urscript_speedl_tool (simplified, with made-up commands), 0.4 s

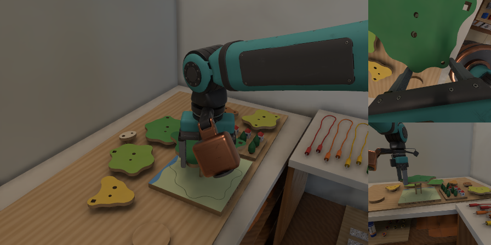R 48 419 562, 0 100 0, 99 0 -11, 92. Camera 503, 0 49 87, 100 1 0

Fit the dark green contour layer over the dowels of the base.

speedl(in_tool([-0.001, 0.001, 0.001, 0.00, 0.00, -0.03]), a=5)
rq_move(63)
